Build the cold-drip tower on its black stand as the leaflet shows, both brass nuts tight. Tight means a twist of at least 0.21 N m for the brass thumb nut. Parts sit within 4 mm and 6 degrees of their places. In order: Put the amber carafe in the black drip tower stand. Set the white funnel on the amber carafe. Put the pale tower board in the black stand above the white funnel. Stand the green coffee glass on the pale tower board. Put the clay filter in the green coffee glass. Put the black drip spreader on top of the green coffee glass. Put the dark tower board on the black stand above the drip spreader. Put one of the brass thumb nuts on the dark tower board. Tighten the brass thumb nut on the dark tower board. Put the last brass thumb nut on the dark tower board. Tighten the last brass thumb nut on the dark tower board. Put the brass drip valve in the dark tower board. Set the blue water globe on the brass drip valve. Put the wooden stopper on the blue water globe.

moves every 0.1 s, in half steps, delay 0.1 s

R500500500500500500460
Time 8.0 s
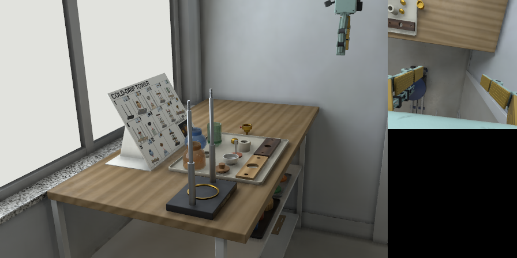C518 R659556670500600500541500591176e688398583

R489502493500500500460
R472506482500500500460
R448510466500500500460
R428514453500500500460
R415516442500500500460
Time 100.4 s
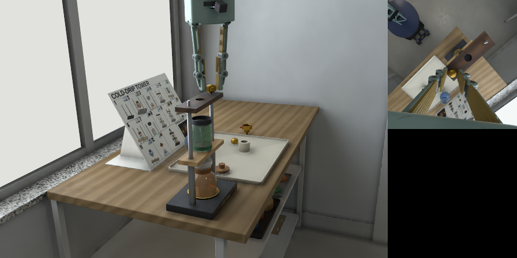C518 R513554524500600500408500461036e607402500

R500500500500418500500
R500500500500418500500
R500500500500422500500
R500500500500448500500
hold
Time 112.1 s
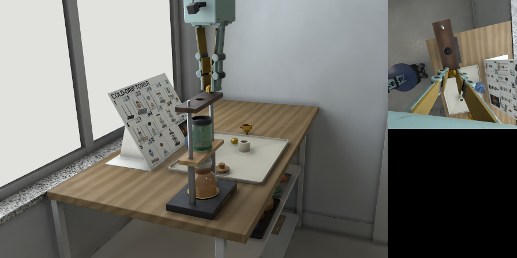C518 R513554524500600500434500576026e607402500

R500500500500584500500
R500500500500582500500
R500500500500582500500
R500500500500584500500
R500500500500582500500
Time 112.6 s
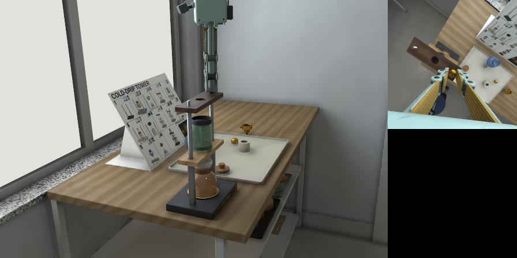C518 R513554524500600500512500599026e607402500

R500500500500582500500
R500500500500582500500
R500500500500584500500
R498500501500582500500
R498500501500582500500
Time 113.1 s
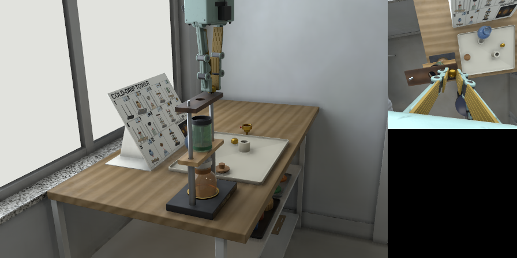C518 R513554523500600500577500564026e607402500

R500500500500584500500
R500500500500584500500
R500500500500582500500
R498500501500582500500
R498500501500582500500
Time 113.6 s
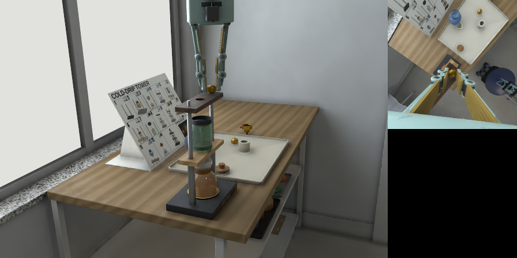C518 R513555523500600500600500494026e607402500

R498500501500582500500
R498500501500582500500
R500500500500584500500
R500500500500578500500
R500500500500550500500
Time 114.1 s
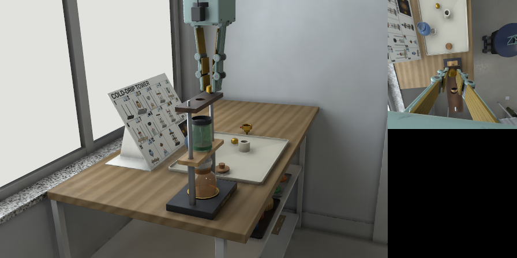C518 R513555523500600500569500428026e607402500

hold
hold
hold
R501500502500500500514
R501500502500500500510
hold
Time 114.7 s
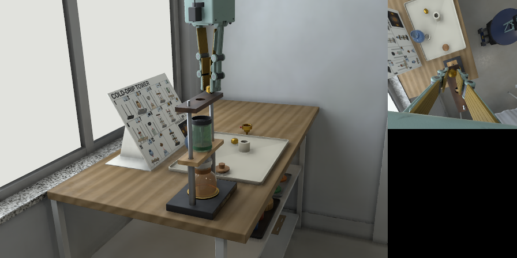C518 R513555523500600500563500423027e607402500

hold
R499500498500482500500
R500500500500450500500
R500500500500426500500
R500500500500418500500
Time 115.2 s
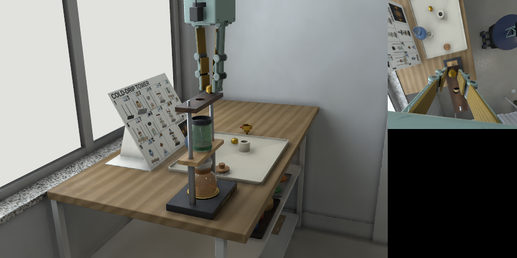C518 R513555524500600500575500434036e607402500

R500500500500416500500
R500500500500416500500
R500500500500418500500
R500498500500418500500
R500500500500418500500
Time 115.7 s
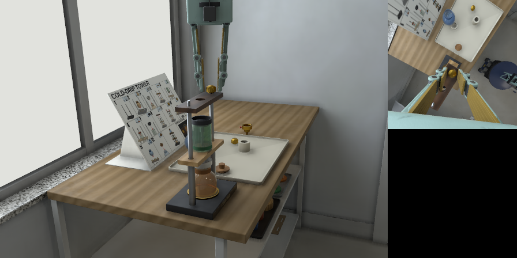C518 R513555524500600500599500510036e607402500

R500500500500416500500
R500500500500416500500
R500500500500418500500
R500500500500418500500
R498500501500418500500
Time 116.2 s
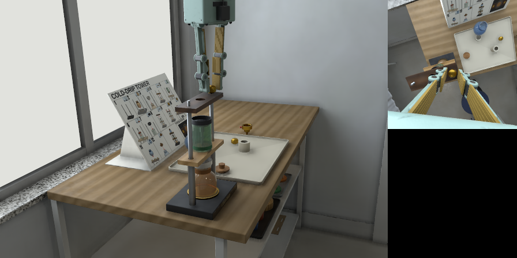C518 R513554524500600500571500571036e607402500

R498500501500418500500
R500500500500418500500
R502500499502418499500
R500500500502416499500
R500500500500416500500
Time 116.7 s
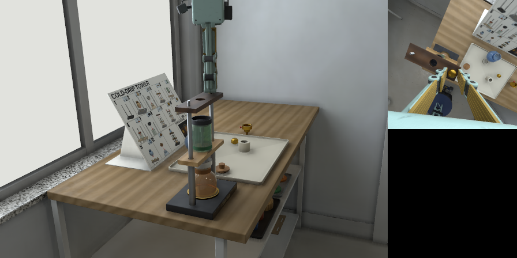C518 R513554524500600500495500600036e607402500

R500500500500418500500
R500500500500418500500
R500500500500418500500
R500500500500418500500
R500500500500418500500
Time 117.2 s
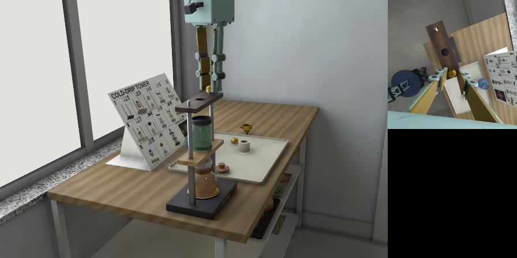C518 R513555524500600500433500575036e607402500

R500500500500418500500
R500500500500418500500
R500500500500418500500
R500500500500418500500
R500500500500416500500
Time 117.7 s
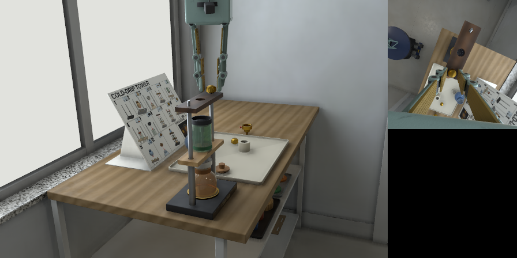C518 R513554524500600500400500502036e607402500

R500500500500416500500
R500498500500418500500
R500500500500418500500
R500500500500418500500
R500500500500418500500
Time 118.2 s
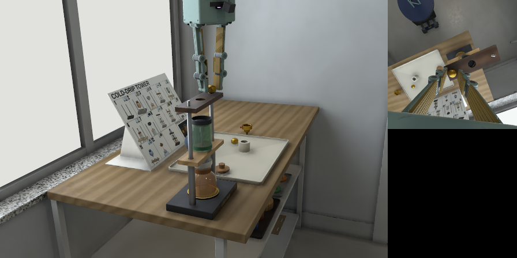C518 R513554524500600500422500438036e607402500

R500500500500442500500
R500500500500474500500
hold
hold
R500500500500502500464
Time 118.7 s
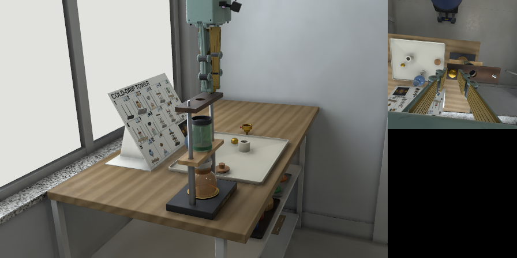C518 R513554524500600500454500411036e607402500

hold
hold
hold
hold
hold
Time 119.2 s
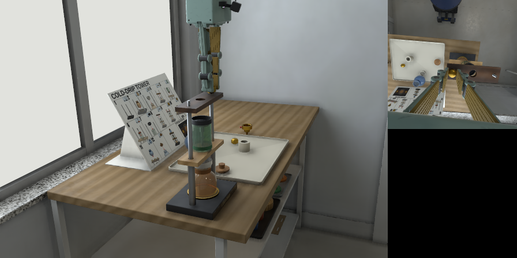C518 R513554524500600500453500412026e607402500

R500500500500510500500
R500500500500540500500
R500500500500568500500
R500500500500580500500
R500500500500582500500
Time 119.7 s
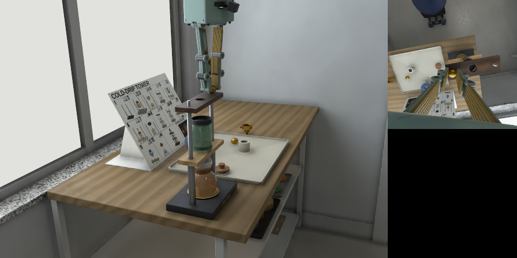C518 R513554524500600500422500438026e607402500

R500500500500584500500
R500500500500584500500
R500500500500582500500
R500500500500582500500
R500500500500582500500
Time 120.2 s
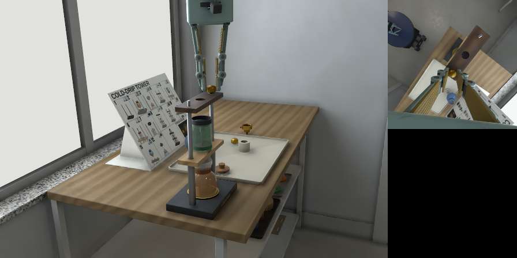C518 R513554524500600500400500509026e607402500

R500500500500582500500
R500500500500582500500
R500500500500582500500
R500500500500584500500
R500500500500584500500
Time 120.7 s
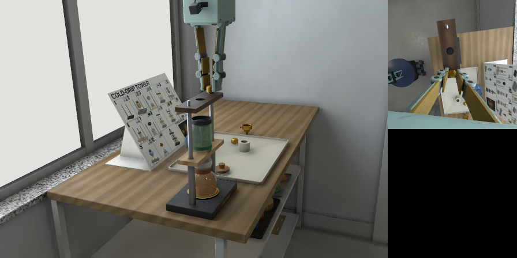C518 R513555524500600500434500575026e607402500

R500500500500582500500
R500500500500582500500
R500500500500582500500
R498500501500582500500
R498500501500584500500
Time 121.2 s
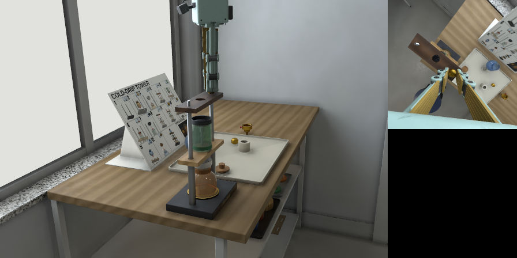C518 R513555524500600500503500600026e607402500

R498500501500584500500
R500500500501582502500
R498500501501582502500
R498500501500582500500
R498500501499582498500
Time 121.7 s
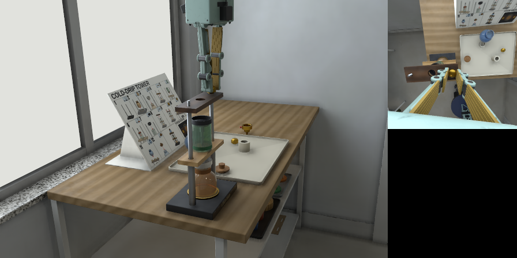C518 R513555523499600500565500576026e607402500

R498500501500582500500
R500500500501584502500
R498500501500582500500
R498500501500582500500
R499500503500582500500
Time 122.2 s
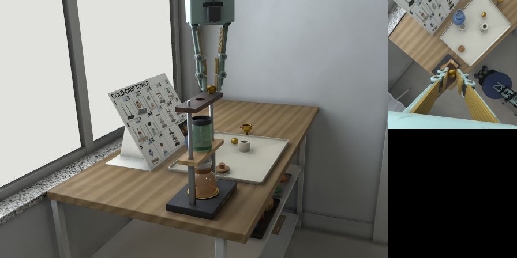C518 R513555523500600500600500503026e607403500

R500500500500584500500
R500500500500584500500
R500500500500582500500
R501500502500582500500
R501500502500568500500
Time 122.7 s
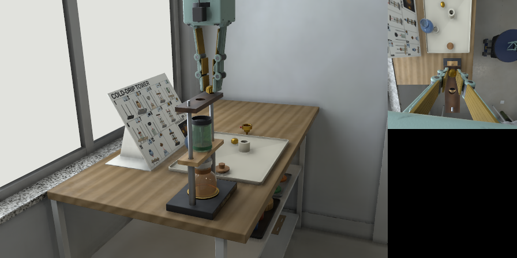C518 R513555523500600500575500434026e607402500

R501500502500536500500
R500500500500510500500
hold
hold
R501500502500500500514
R501500502500500500510
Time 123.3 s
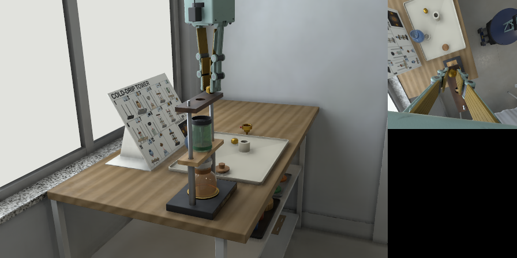C518 R513555524500600500563500423027e607402500

hold
hold
R499500498500484500500
R500500500500452500500
R500500500500428500500
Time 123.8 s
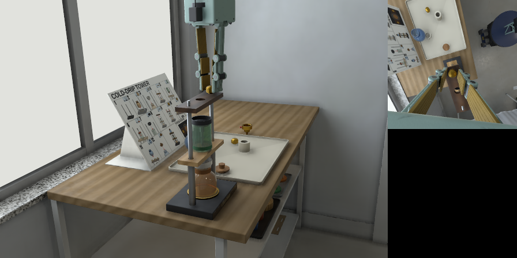C518 R513555524500600500574500433036e607402500

R500500500500418500500
R500500500500416500500
R500500500500418500500
R500500500500418500500
R500500500500418500500
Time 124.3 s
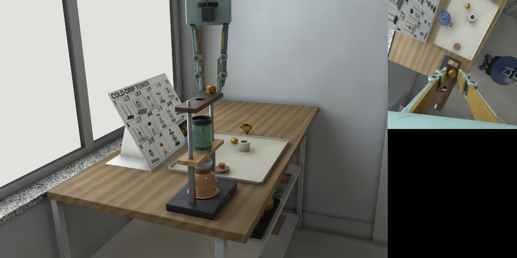C518 R513555524500600500600500501036e607402500

R500500500500416500500
R500500500500416500500
R500500500500418500500
R500500500500418500500
R500500500500418500500
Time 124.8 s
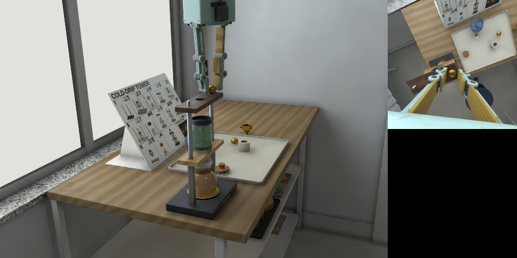C518 R513555524500600500572500570036e607402500

R500500500500418500500
R500500500500418500500
R500500500500418500500
R500500500500418500500
R500500500500418500500
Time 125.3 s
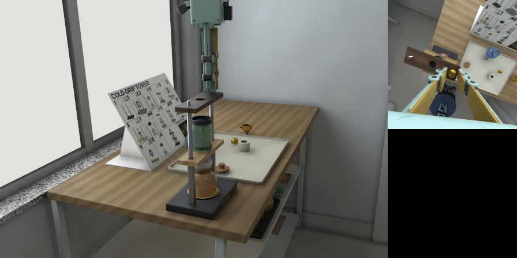C518 R513555524500600500505500600036e607402500

R500500500500418500500
R500500500500416500500
R500500500500416500500
R500500500500418500500
R500500500500418500500
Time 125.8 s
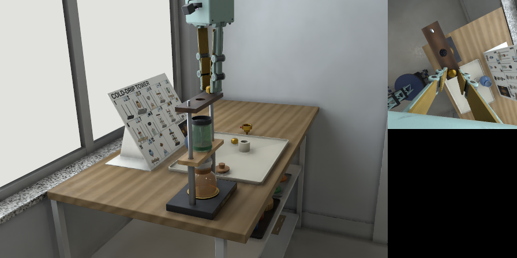C518 R513555524500600500435500576036e607402500

R500500500500418500500
R500500500500418500500
R500500500500418500500
R500500500500418500500
R500500500500418500500
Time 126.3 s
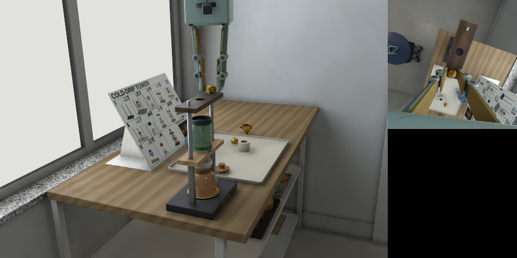C518 R513555524500600500401500511036e607402500

R500500500500416500500
R500500500500418500500
R500500500500418500500
R500500500500418500500
R500500500500418500500
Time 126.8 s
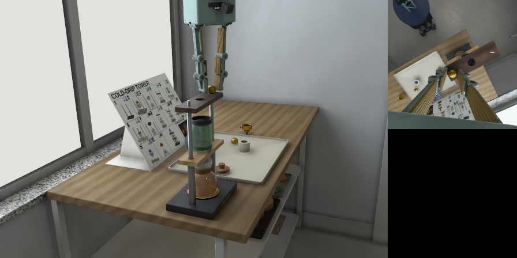C518 R513555524500600500416500446036e607402500

R500500500500416500500
R500500500500438500500
R500500500500470500500
hold
hold
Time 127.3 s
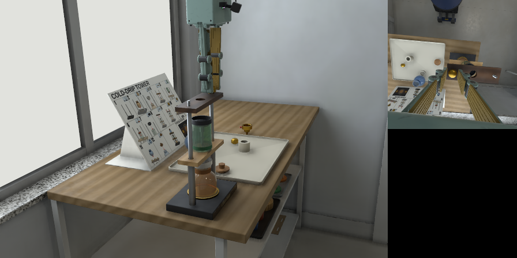C518 R513555524500600500454500411036e607402500

R498500501500502500464
hold
R500500500
hold
hold
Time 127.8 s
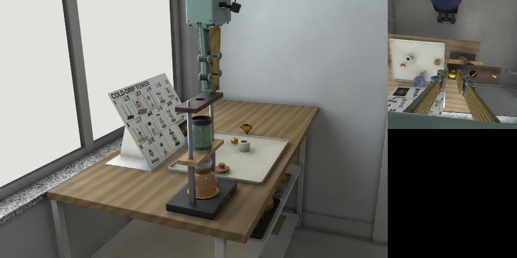C518 R513555524500600500453500412027e607402500

hold
hold
R500500500500522500500
R500500500500554500500
R502500499500576500500
R502500499500582500500
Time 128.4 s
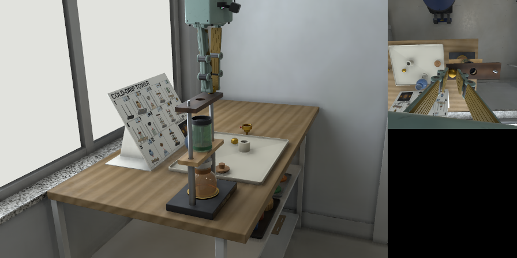C518 R513555524500600500433500426026e607402500

R500500500500582500500
R500500500500582500500
R500500500500582500500
R500500500500584500500
R500500500500582500500
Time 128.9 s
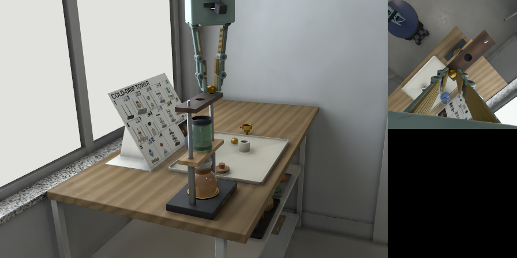C518 R513555524500600500401500485026e607402500

R500500500500582500500
R499500498500582500500
R499500498500584500500
R499500498500582500500
R498500501498582501500
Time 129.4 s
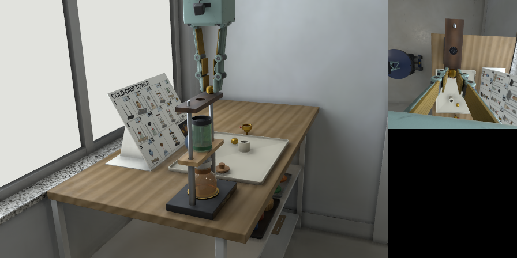C518 R513555524500600500422500563026e607403500

R498500501498584501500
R498500501500584500500
R497500499500582500500
R497500499500582500500
R498500501501584502500
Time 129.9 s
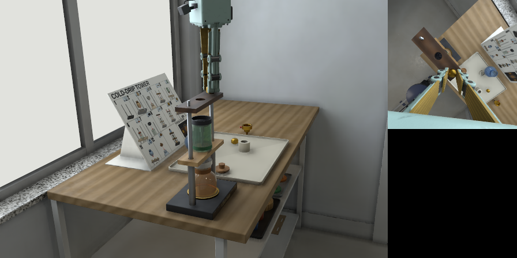C518 R513555524501600500486500599026e606403500

R498500501501582502500
R498500501500582500500
R498498501500582500500
R498498501500584500500
R498500501501584502500
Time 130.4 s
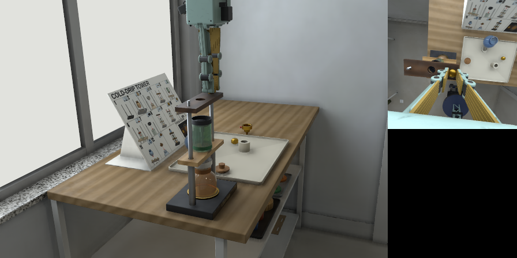C518 R513555523501600500558500582026e606403500

R498500501501582502500
R499500503501582502500
R499500503500582500500
R499500503500584500500
R499500503500584500500
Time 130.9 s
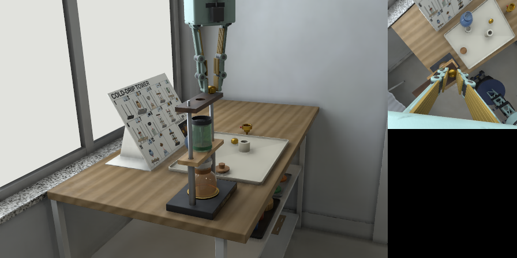C518 R513555523500600500598500520026e606403500

R499500503500582500500
R499498503500582500500
R501498502500584500500
R500498500501584502500
R500500500502582499500
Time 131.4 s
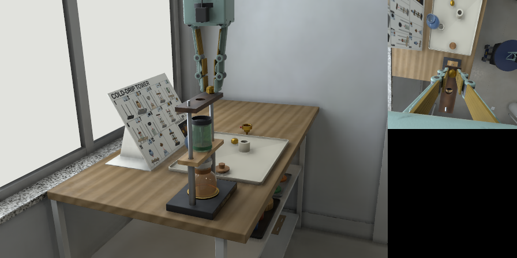C518 R513555524500600499585500447026e607402500

R500500500500558500500
R498500501500526500500
hold
hold
R500500500500522500500
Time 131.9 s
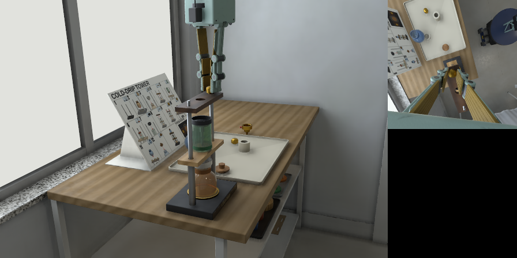C518 R513555524500600500564500423027e607403500

R500500500500542500500
R500500500500552500500
R500500500500550500500
R498500501500550500500
R498500501500546500500
